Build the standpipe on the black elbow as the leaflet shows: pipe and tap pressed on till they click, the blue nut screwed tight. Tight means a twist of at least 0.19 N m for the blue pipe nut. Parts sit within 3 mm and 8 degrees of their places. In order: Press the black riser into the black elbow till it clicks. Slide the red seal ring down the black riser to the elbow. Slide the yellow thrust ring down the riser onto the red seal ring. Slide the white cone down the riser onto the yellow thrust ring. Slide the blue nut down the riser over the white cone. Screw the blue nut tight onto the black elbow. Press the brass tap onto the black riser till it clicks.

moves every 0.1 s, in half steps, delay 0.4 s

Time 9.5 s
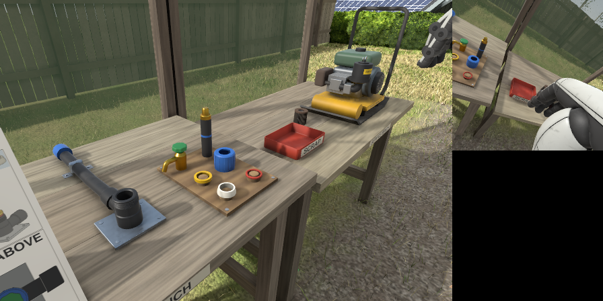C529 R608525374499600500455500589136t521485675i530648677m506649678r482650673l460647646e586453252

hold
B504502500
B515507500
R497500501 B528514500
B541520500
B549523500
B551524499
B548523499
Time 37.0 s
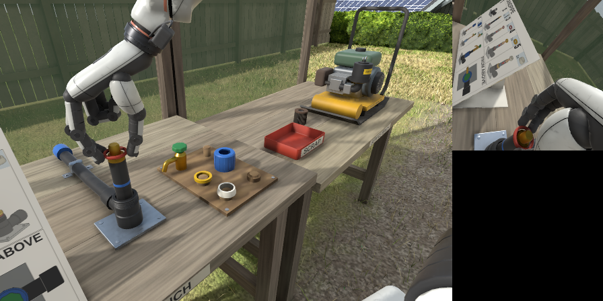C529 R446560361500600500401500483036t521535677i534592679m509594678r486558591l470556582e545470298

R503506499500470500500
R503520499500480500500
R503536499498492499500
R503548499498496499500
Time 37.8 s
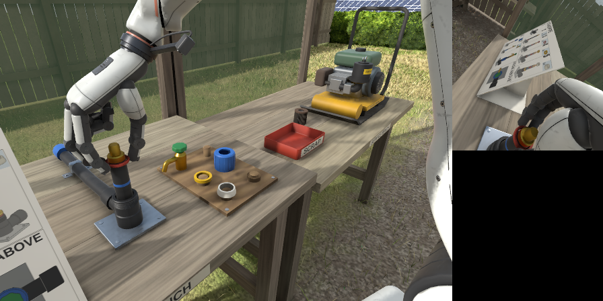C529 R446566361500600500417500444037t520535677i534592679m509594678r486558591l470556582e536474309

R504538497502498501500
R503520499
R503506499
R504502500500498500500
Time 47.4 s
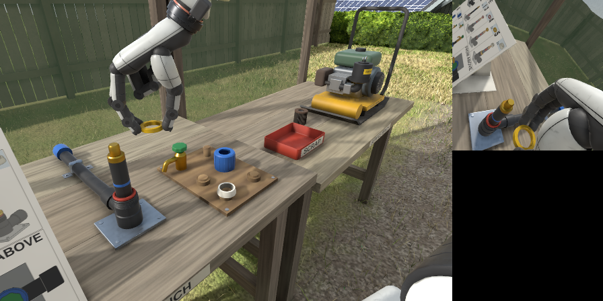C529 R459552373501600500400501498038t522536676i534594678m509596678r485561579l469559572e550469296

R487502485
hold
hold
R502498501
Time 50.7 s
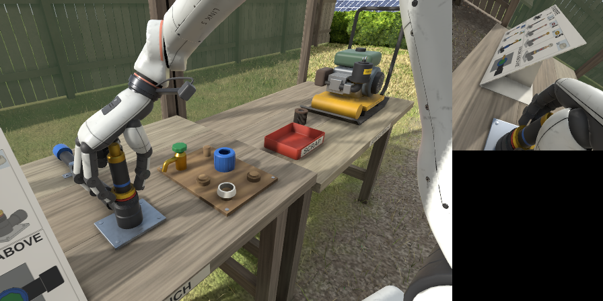C529 R446582361500600500414500449038t521535676i534593678m509596678r485561579l469559572e534476311

R503498499t500498500i500502500m500502500
R503482499t500498500i500503500m500503500
R502460501502502501500t500495500i500507500m500506500r500499502l500499502
R502432501502504501500i500508500m500506500
R503414499500504500500t501497500r500497508l501497507
R503400499498506499500r500498506l501499504
R506396501498508499500l501498507
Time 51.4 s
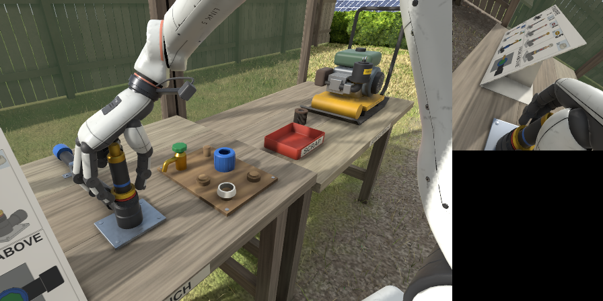C529 R446581361500600500414500449044t521532677i534596678m509599678r485561579l469559572e534475311

R529408509500510500500r500500503l501499506
R556430522500514500500r500500503
R579470533498520499500r500500503
R591506537498524499500r500500503l501500501
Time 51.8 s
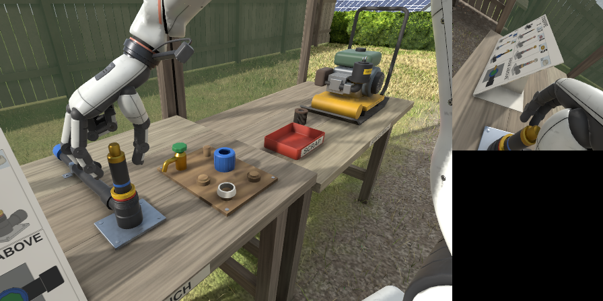C529 R446567361499600500413499451054t521529677i534604678m509605678r486558585l469557577e539473306

R591538537500524500500r500500503
R584556533500524500500r500500503
R582568532499524497500
R580568532499524497500
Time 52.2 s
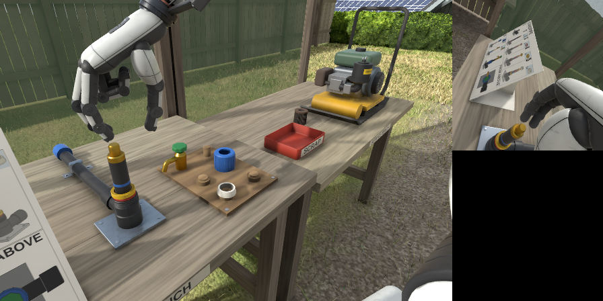C529 R456549365499600500408499461055t521528677i534604678m509605678r486558590l469556584e546470300

R578568531501522498500
R577566530501520498500
R573562528501516498500
R567556527502514496500
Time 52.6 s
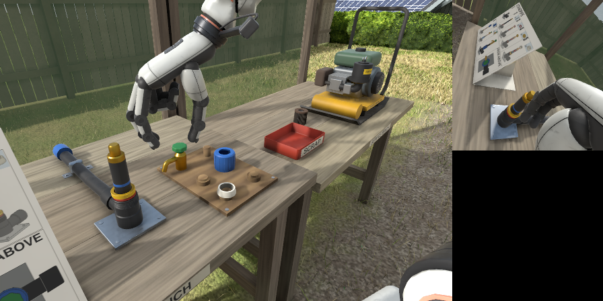C529 R472558372498600499403498477055t521528677i534604678m509605678r486558593l470556584e551469296

R550542520502510496500
R534528512
R517514506503502499500
hold
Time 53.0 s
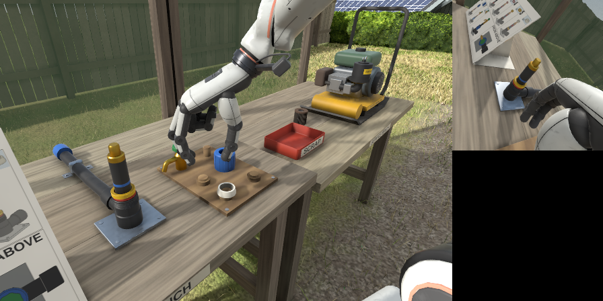C529 R489573379498600499400498493055t521528677i534604678m509605678r486558594l470556584e553469298

R501498498
hold
R501502498t500501500i500499500
R501514498t500505499i499497499m500498499r500500499
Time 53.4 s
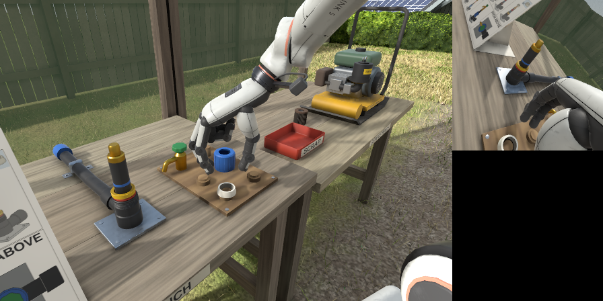C529 R498581383499600499400499499055t521528677i534604678m509605678r486558594l470556584e554469300

R504532497t500501500i500499500m500498500r500499500
R504552495499500497500
R505564494r500500501
R503556495
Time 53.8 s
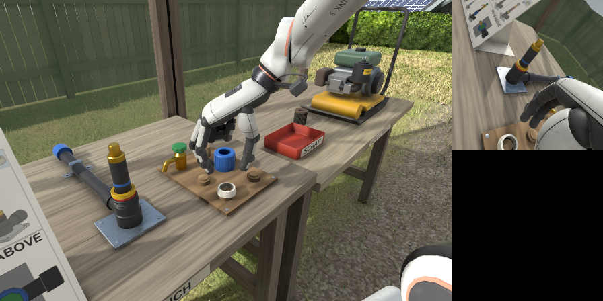C529 R499581383499600500400499499055t521528677i534604678m509605678r486558594l470556584e554469300

R502538496
R501518498
hold
hold
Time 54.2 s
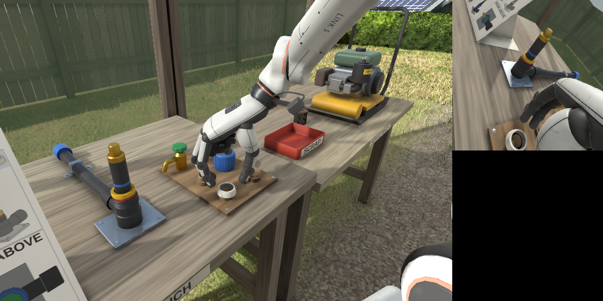C529 R499592382500600499400500499052t521530677i534603678m509603678r486557594l470556584e553470305

hold
R502498501t500505500i500494500m500495500
R501500503502500501500
Rt500505500i500494500m500495500
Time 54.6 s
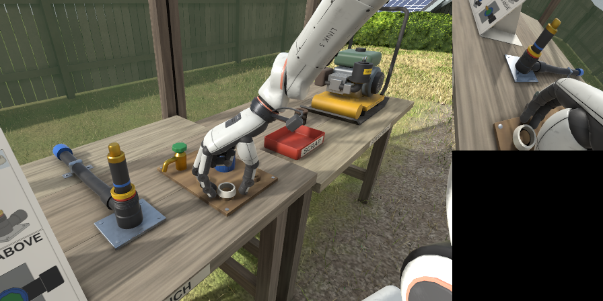C529 R499597382500600500400500499052t521529677i534603678m509603678r486557594l470556584e552471308

Rt500504500i500494500m500495500
Rt500504500i500494500m500495500
Rt500499500i500494500m500495500
Rt500503499i499498499m500499499
Rt501509498i499497499m500498499r500500497l500500498
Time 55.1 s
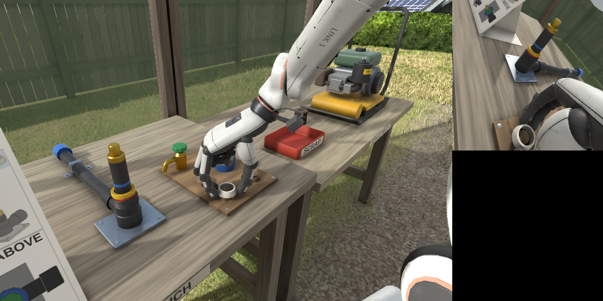C529 R499597382500600500400500499042t521534677i534597678m509598678r486557594l470556584e552471308

Rt501515497i499496498m500497498r500500496l501500496
Ri499495498m500495498r500500496
Ri499493498m500494498r500500496l501501496
Rr500500496l501501496
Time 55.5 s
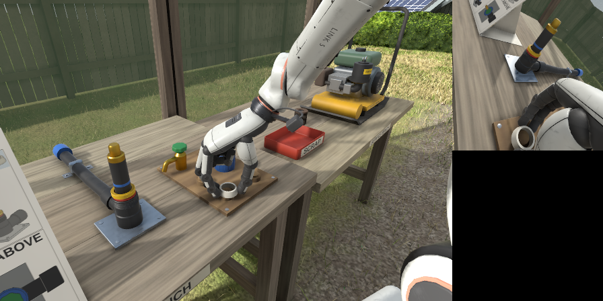C529 R499597382500600500400500499038t521534677i534593679m509594678r486557594l470556584e552471308

Rr500501496
Rr500501496l500501497
Rr500501496l500501497
R503496499
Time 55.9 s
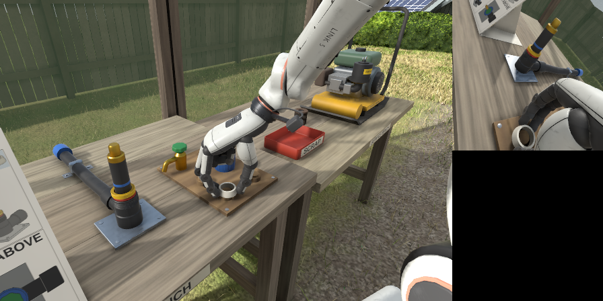C529 R499597382500600500400500499036t521537676i534594678m509595678r486557589l470556580e552471308

R503480499r499501497l500501497
R501460498
R500434500r499502498l500501498
R498412499500498500500
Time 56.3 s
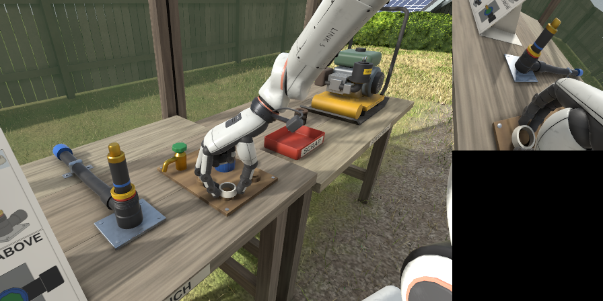C529 R499597382500600500400500499036t521537676i534593678m509595678r486558584l470558575e552471308

R493398497
R482400491r500502499
R459410483
R439424475
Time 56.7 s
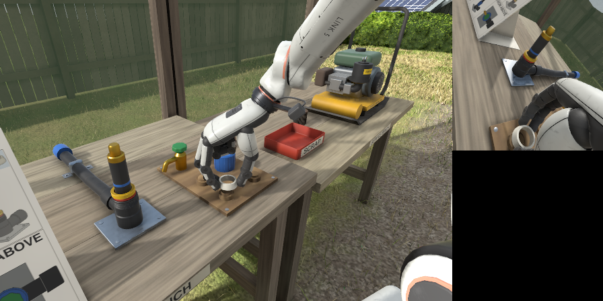C529 R499590382500600501400500499036t521537676i534593678m509595678r486559581l469559573e553470303

R422438467
R413448463499498502500
R410452461
R411454464499498502500
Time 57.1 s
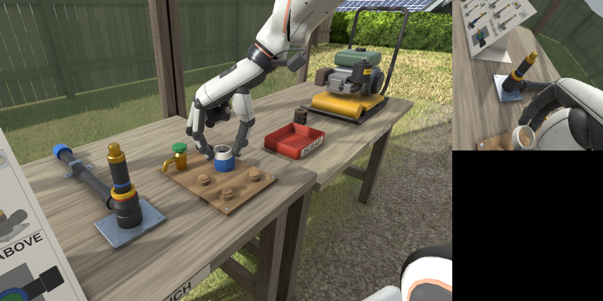C529 R496571381500600501400500498036t521536676i534593678m509595678r486560580l469559572e555468293

R409458463
R407466462501498503500
R413480463
R419492466
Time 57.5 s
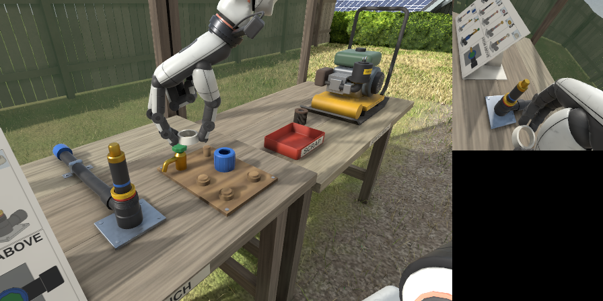C529 R477557373501600500400501497036t521537676i534593678m509595678r486561580l469559572e555468289

R440500473
R459502483
R482502491
R496500498
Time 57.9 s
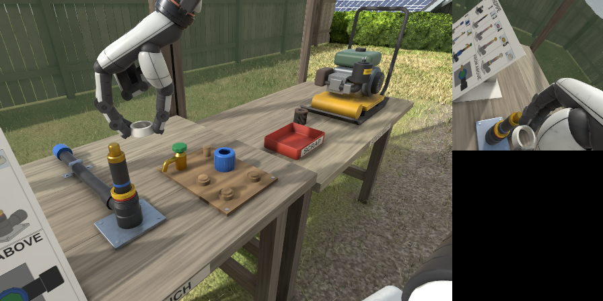C529 R457550365501600501400501496036t521537676i534593678m509595678r486561580l469559572e552468291

hold
hold
hold
hold
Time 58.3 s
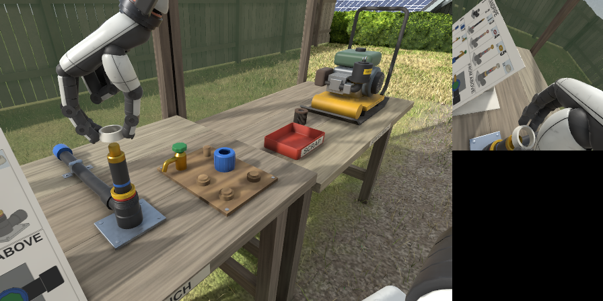C529 R447550361501600501400501496036t521537676i534593678m509595678r486561580l469559572e549469293

hold
hold
hold
R502514501
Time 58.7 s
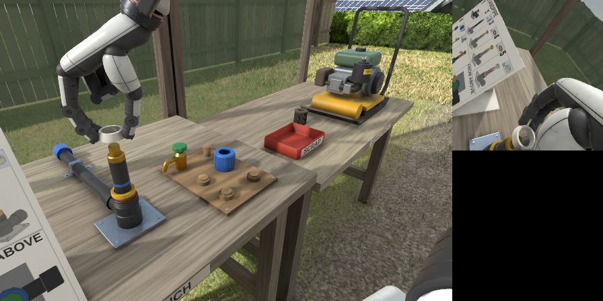C529 R447550361500600501400500496036t521537676i534593678m509595678r486561580l469559572e549469293

R502528501
R502534501
R503530499499498502500
R503522499499494502500
R502510501500488500500
R502506501500478500500
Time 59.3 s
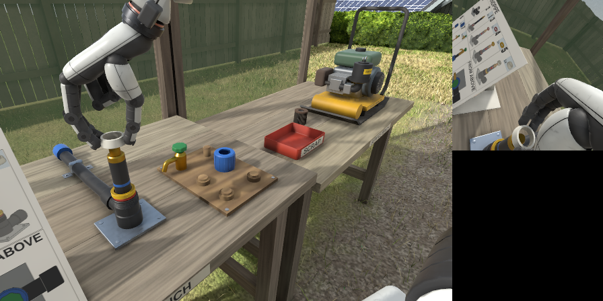C529 R447554361500600500400500496036t521537676i534593678m509595678r486561580l469559572e549469293

R503506499500470500500
R503506499500466500500
R503504499498464499500
R502506501498464499500
